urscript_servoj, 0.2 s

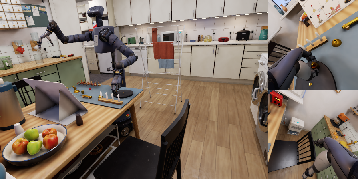R joints 85 19 -57 90 50 -103 55, 607 -60 1188, 0 0 -100, 100 0 0, 96, tips 15 -12 123, 21 106 124, 4 106 125, -13 107 122, -28 104 102. L joints -41 25 49 105 40 -53 8, 226 619 800, -1 0 -100, -77 -64 0, 19, tips 16 -29 124, 24 -63 125, 7 -63 125, -10 -40 62, -21 -40 56. Torso joints 739. Base. Camera 718 1753 1270, -48 -80 -35, -84 53 -7
servoj([1.4839, 0.3313, -0.9956, 1.5781, 0.8674, -1.7999, 0.9566]) # right
rq_move(0) # right
set_thumb([0.015, -0.012, 0.123]) # right
set_index([0.021, 0.106, 0.124]) # right
set_middle([0.004, 0.106, 0.125]) # right
set_ring([-0.013, 0.107, 0.122]) # right
set_little([-0.028, 0.104, 0.102]) # right
servoj([-0.7231, 0.4427, 0.8572, 1.8324, 0.6935, -0.9257, 0.1463]) # left
rq_move(206) # left
set_thumb([0.016, -0.029, 0.124]) # left
set_index([0.024, -0.063, 0.125]) # left
set_middle([0.007, -0.063, 0.125]) # left
set_ring([-0.010, -0.040, 0.062]) # left
set_little([-0.021, -0.040, 0.056]) # left
set_torso([0.739])
set_base([0.000, 0.000, 0.0000])

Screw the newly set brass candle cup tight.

servoj([1.4844, 0.3325, -0.9951, 1.5797, 0.8677, -1.8009, 0.9568]) # right
servoj([-0.8702, 0.5927, 0.8452, 1.7035, 1.2099, -0.7928, -0.4076]) # left
rq_move(245) # left
set_thumb([0.016, -0.041, 0.120]) # left
set_index([0.023, -0.056, 0.123]) # left
set_middle([0.006, -0.056, 0.122]) # left
set_ring([-0.010, -0.040, 0.059]) # left
set_little([-0.021, -0.040, 0.054]) # left
set_base([0.000, 0.000, 0.0004])
